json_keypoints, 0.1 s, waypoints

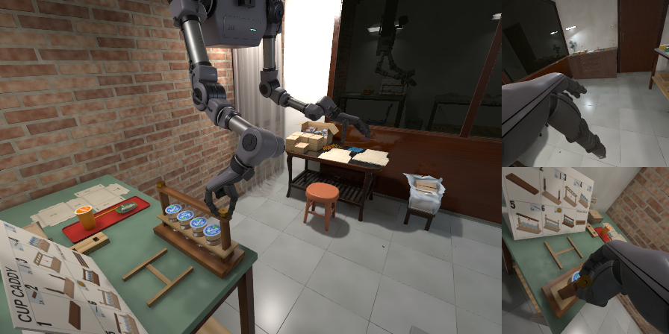R 389 -421 1007, 2 -1 -100, -84 -55 -1, 22, tips 11 27 124, 22 62 125, 5 65 125, -12 43 55, -28 40 51. L 458 353 1050, 44 -22 -87, -75 -62 -23, 96, tips 15 12 123, 26 -105 124, 5 -106 125, -16 -106 122, -40 -102 103. Base. Camera 825 -750 1380, -64 66 -40, 73 69 -3
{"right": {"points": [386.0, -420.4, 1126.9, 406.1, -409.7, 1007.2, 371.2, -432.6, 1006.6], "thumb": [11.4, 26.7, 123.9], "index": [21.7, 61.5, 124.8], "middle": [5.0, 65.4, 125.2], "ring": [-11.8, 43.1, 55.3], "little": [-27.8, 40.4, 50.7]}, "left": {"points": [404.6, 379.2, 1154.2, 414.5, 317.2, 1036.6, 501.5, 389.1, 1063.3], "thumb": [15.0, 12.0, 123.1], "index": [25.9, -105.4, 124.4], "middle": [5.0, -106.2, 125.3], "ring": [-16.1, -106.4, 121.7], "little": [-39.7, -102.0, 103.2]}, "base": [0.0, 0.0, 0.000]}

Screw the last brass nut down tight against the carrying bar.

{"right": {"points": [384.6, -420.8, 1128.3, 399.6, -413.9, 1008.5, 375.7, -429.8, 1008.1], "thumb": [10.7, 27.7, 123.7], "ring": [-11.7, 43.1, 55.2], "little": [-27.6, 40.5, 50.6]}, "left": {"points": [404.1, 379.1, 1153.6, 413.9, 317.2, 1036.0, 501.0, 389.1, 1062.6]}, "base": [-0.5, 0.1, 0.000]}
